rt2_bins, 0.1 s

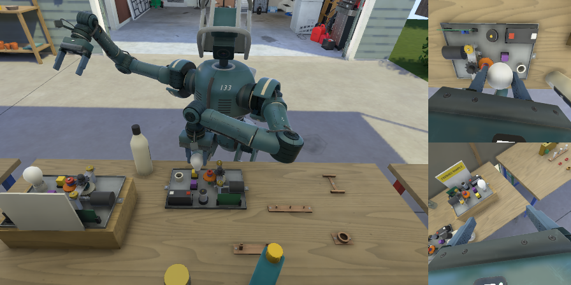R 426 -467 408, 72 7 -69, 9 -100 0, 110. L 380 85 156, 0 1 -100, 29 -96 -1, 49. Base. Camera 917 448 743, -69 -38 -61, -49 87 2

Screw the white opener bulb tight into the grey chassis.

0 128 128 128 128 128 128 0 128 111 128 128 128 139 147 128 128 128
